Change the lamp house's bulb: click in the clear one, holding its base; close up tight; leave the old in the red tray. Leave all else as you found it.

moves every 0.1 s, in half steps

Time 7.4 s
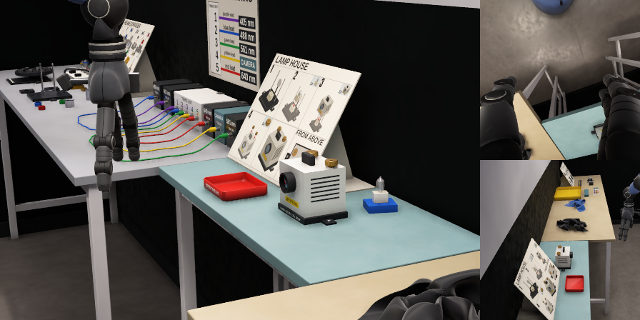C515 R440589576499600500507500600152t500408677i515590678m485590678e381485483

R499498503
B502500501
R496498502 B507500505
B515501510
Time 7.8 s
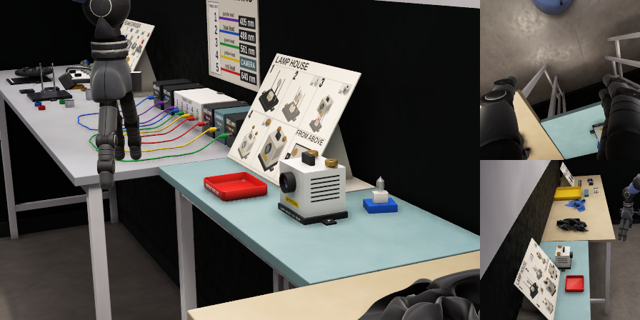C515 R441588578499600500506500600152t500408677i515590678m485590678e383485483

B523502514
B529502518
B535502523
B541503527
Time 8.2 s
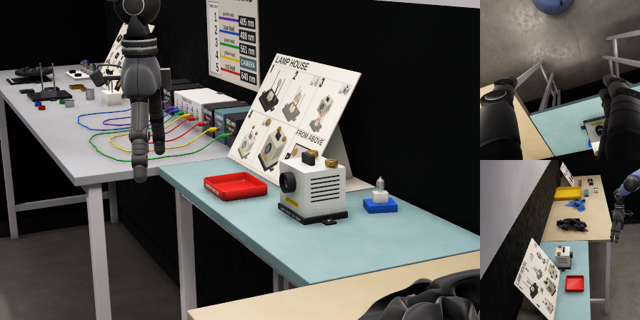C515 R454589589499600500500500600152t500408677i515590678m485590678e399486490

B546504529
B550504532
B553504534
B554505535
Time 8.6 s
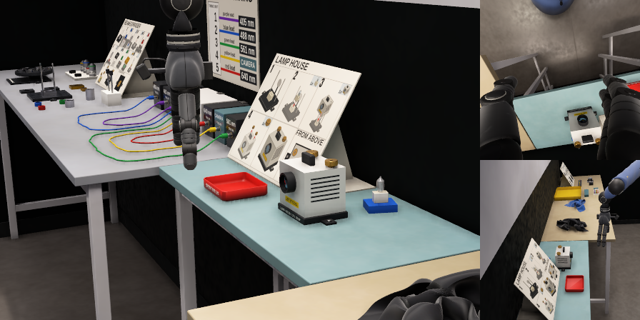C515 R469589604499600500491500600152t500408677i515590678m485590678e425486503

B555505535
B554504534
B552504533
B549504532
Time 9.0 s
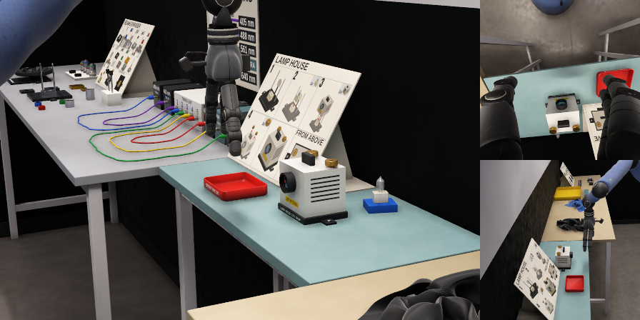C515 R488589628499600500480500598152t500408677i515590678m485590678e453485520

B546504530
B540503526
B535503522
B529502518
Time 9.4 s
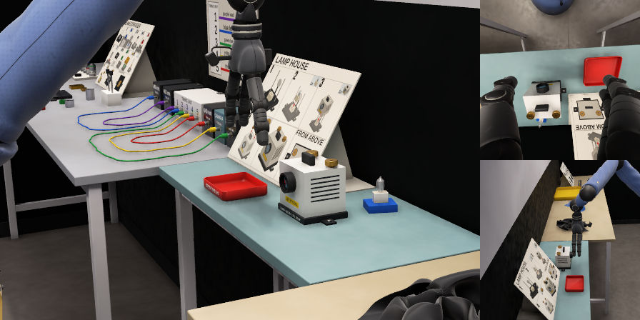C515 R499589645499600500473500596152t500408677i515590678m485590678e473485535

B522501514
B515501510
hold
hold
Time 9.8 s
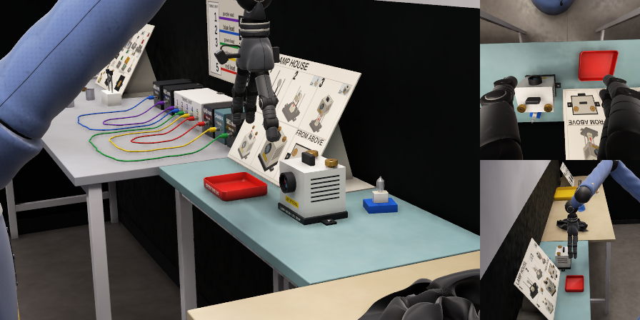C515 R502589650499600500471500596152t500408677i515590678m485590678e480485541

hold
hold
hold
hold
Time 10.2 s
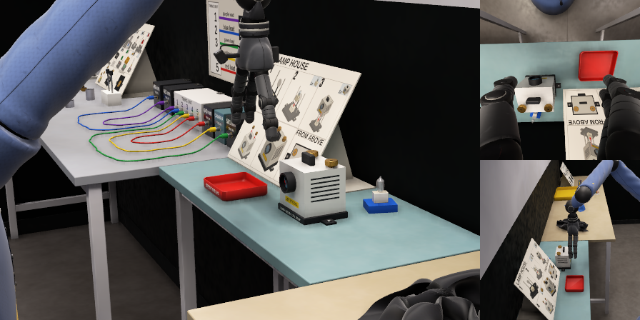C515 R502589650499600500471500596152t500408677i515590678m485590678e480485542

hold
hold
R504496500500502500500t500506500i500494500m500494500
R513494503t500512500i500488500m500488500
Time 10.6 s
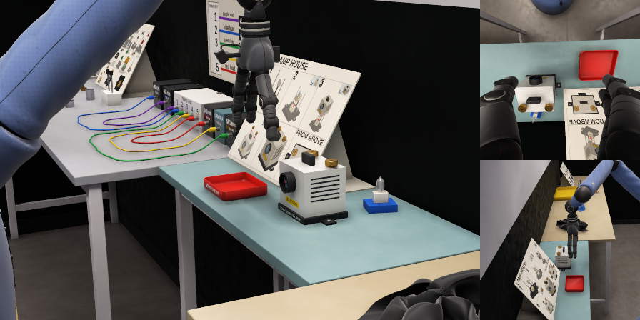C515 R503588650499600500471500596151t500412677i515586679m485586679e480485542

R519494502500504500500t500511500i500489500m500489500e495496507
R521492503499506498500t500509499i500490499m500490499e488490508
R523490502t500507499i500490499m500490499e487490509
R522492500499504498500t500506500i500489500m500489500e488490508
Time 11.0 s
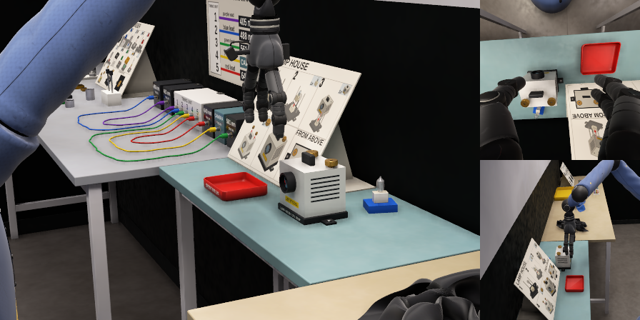C515 R508587650499600500474500597124t500425676i515571678m485571678e478483543

R522494500500506500500t500506500i500488500m500488500e495496507
R523494502502506499500t500507500i500488500m500488500
R523494502501506497500t500508500i500488500m500488500
R525494501499506498500t500508500i500488500m500488500
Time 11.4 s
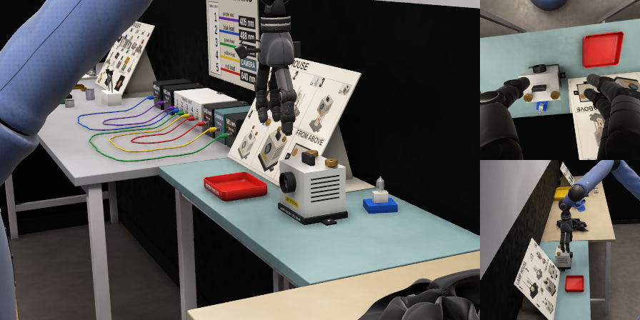C515 R513586650500600500479500598101t500433677i515557678m485557678e477483544

R523494502t500508500i500488500m500488500
R523498502500504500500t500509500i500488500m500488500
R523498502500506500500t500509500i500488500m500488500
R523498502499506498500t500510500i500488500m500488500
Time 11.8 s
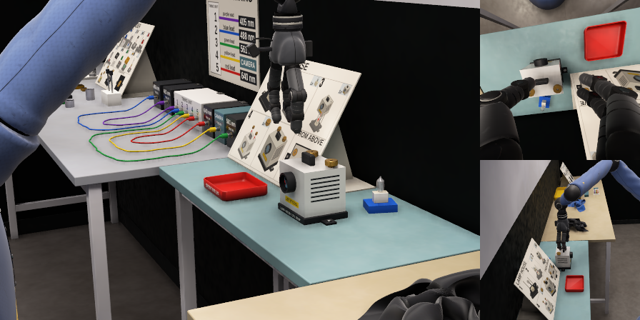C515 R519586650499600500482500598076t500444677i515543678m485543678e478484546

R523498502499506498500t500509500i500488500m500488500
R523498502t500511500i500488500m500488500
R524498499502506499500t500512500i500488500m500488500
R523498502501506497500t500512500i500489500m500489500
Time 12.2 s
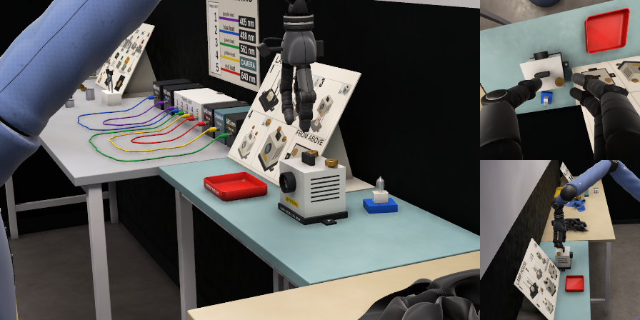C515 R525586650500600500487500599048t500457677i515528678m485528678e479486547

R523500502499506498500t500512500i500495500m500495500
R521502503t500512500i500496500m500496500e502508517
R523502502500504500500t500512500e504508513
R522504500500506500500t500503499i500496499m500496499e506510513
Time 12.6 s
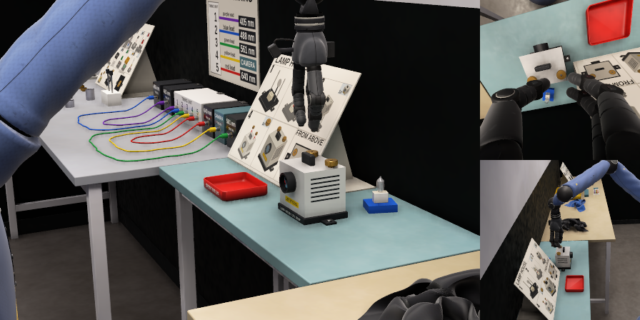C515 R530587651500600500489500599031t500470677i515524678m485524678e479487550

R523504502500506500500t500511496i500490497m500490497
R521504503499504498500t500503499i500498499m500498499
R519504502499504498500t500512497i500494498m500494498
R514502502t500498502i500505502m500505502
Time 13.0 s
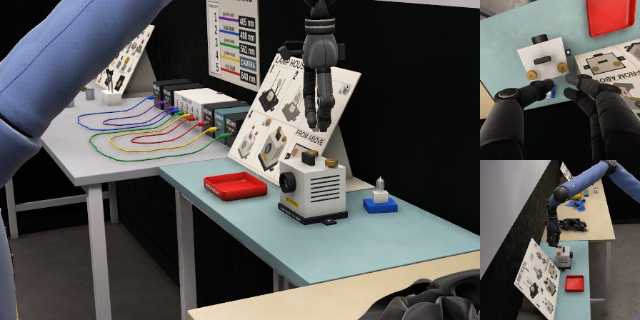C515 R535589651500600500493500600015t500480674i515517676m485517676e480488552

R507500501502502499500t500498502i500505502m500505502
hold
hold
hold
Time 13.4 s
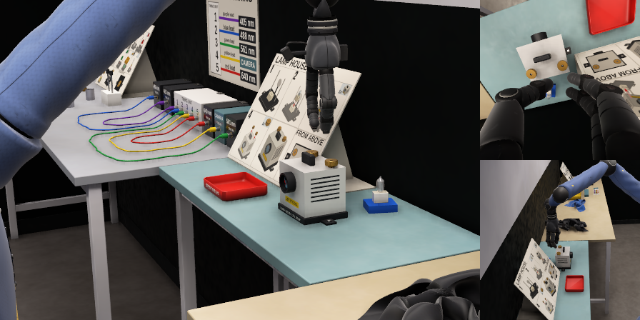C515 R536589651500600500494500600024t500476676i515523678m485523678e481489552

hold
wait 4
R495496503
hold
hold
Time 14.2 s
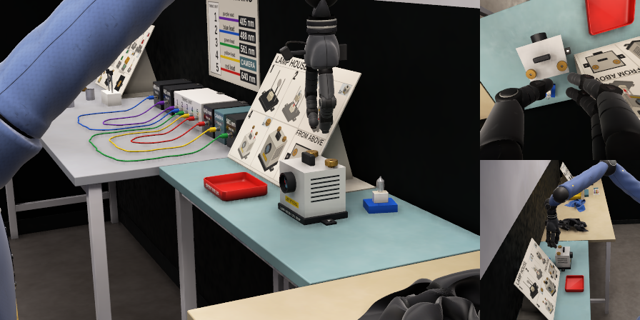C515 R536588651500600500494500600024t500476676i515523678m485523678e481489552

hold
R492506502
R485516501
R476528501
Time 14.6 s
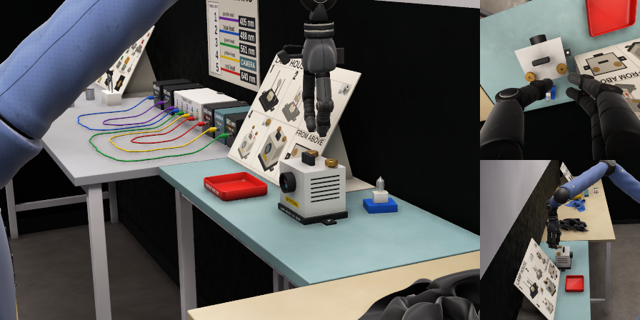C515 R534591651500600500494500600024t500476676i515523678m485523678e482489551

R470536502
R474538502498500501500
R485532501
R492526502
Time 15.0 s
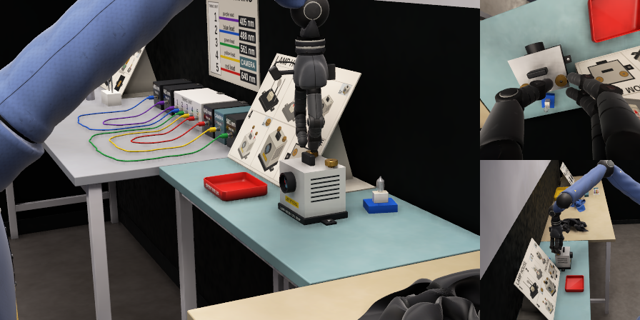C515 R530599651500600499494501600024t500476676i515523678m485523678e485493550

R496524502e510512502
R496522502
R496516502
hold
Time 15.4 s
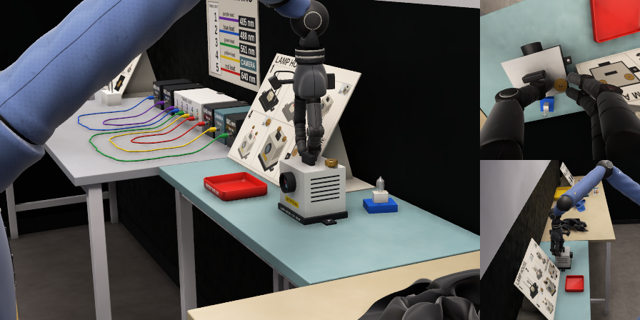C515 R530603651500600500494500600024t500476676i515523678m485523678e487494550

hold
R498498501t500504500i500495500m500496500
R498494501t500505500m500495500
Ri500494500m500495500
Rt500499500i500494500m500495500
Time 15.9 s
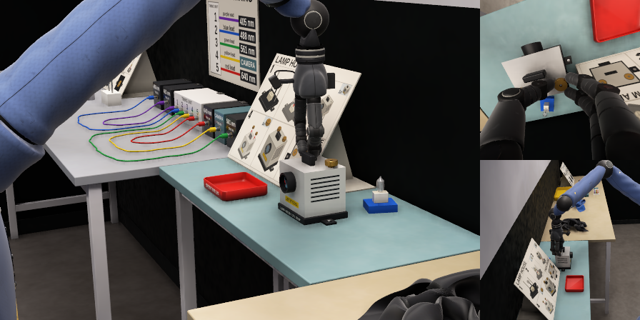C515 R530603651500600500494500600017t500479677i515518678m485519678e487494549

Rt500503499i500498499m500498499
R498496501499498498500t500510496i500495497m500493497
R498496501499480498500t500516494i500491496m500490496
R498496501500458500500t500514495i500492497
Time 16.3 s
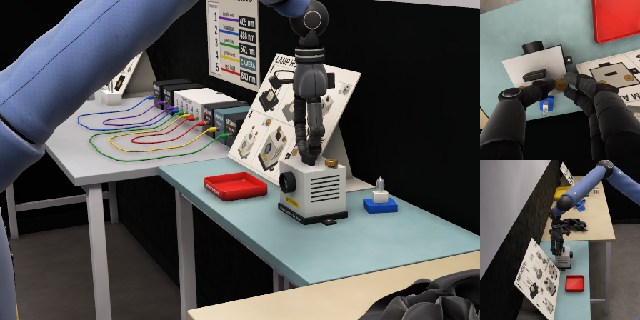C515 R530603651500600499488501599013t500481676i515515677m485518678e486494550

R497496504500438500500t500514495i500491497m500489496
R497496504500426500500t500515494i500490496m500487495e478480513
R498496505500422500500t500517493i500490496m500486495
R498496505500420500500t500518492i500489496m500486494
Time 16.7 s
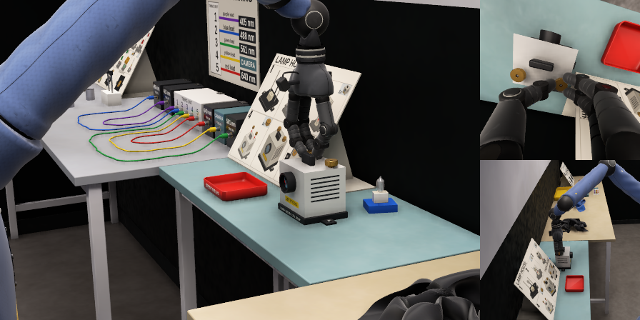C515 R530603651500600500447500585012t500481676i515514677m485517678e482489551

R498496505500418500500i500490496e474478515
R498496505499418498500
R496496506501418497500e488492508
R496496506502422499500
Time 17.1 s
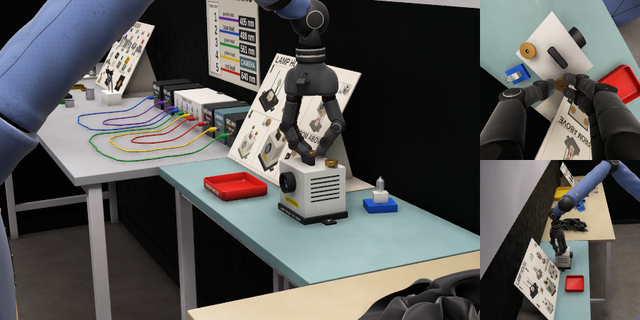C515 R531603651501600499405501532011t500481676i515514677m485517677e476485554

R498496505500438500500e504504503
R496496506500456500500e514512502
R496496506500476500500
hold
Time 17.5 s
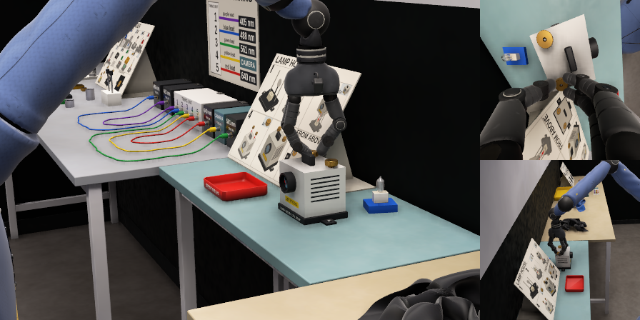C515 R531603651500600500400500498011t500482676i515514677m485517677e477485553

hold
Rt500513494i500492497m500489496
Rt500505498i500497499m500496499
R495496504t500499500i500501500m500501500
Rt500498500i500502500m500502500
Rt500497500i500503500m500503500
Ri500503500m500503500
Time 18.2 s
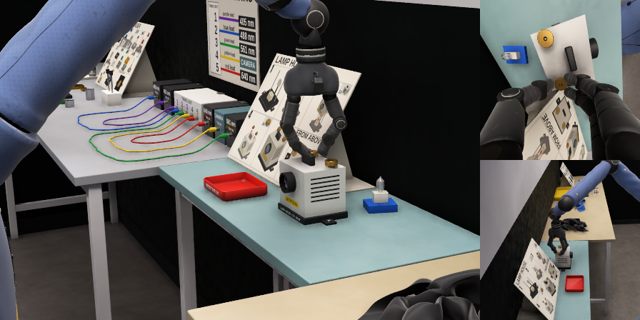C515 R531602651501600500400501497017t500478676i515516677m485519678e477485554

Rm500502500
hold
Rt500501500
hold
R496496502
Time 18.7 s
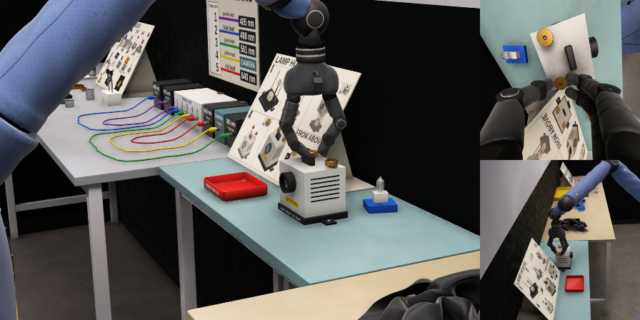C515 R531602652500600500400500498019t500478676i515519677m485521678e477485554

R496488502
R498480501
R498478501i500502500
R496482502t500499500i500503500m500501500
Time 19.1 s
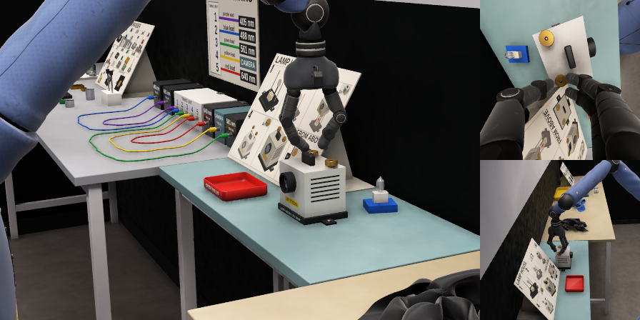C515 R531599652501600500400501498019t500478676i515519677m485521678e476484553

R496488502t500498500
hold
Ri500502500m500501500
hold
R498496501500506500500t500504500i500497501m500496500
